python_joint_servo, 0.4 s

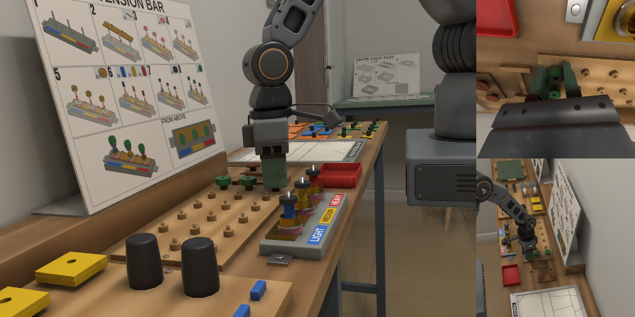R joints -33 29 119 0 33 19, 387 213 23, -1 0 -100, -24 97 0, 27. Torso joints 483. Camera 182 906 202, 36 -91 -19, -93 -35 -8
arm.servo_j([-0.576, 0.500, 2.079, 0.003, 0.571, 0.333])
arm.gripper.move(0.027)
torso.move(0.483)

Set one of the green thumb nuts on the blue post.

arm.servo_j([-0.592, 0.444, 2.070, 0.001, 0.637, 0.270])
arm.gripper.move(0.017)
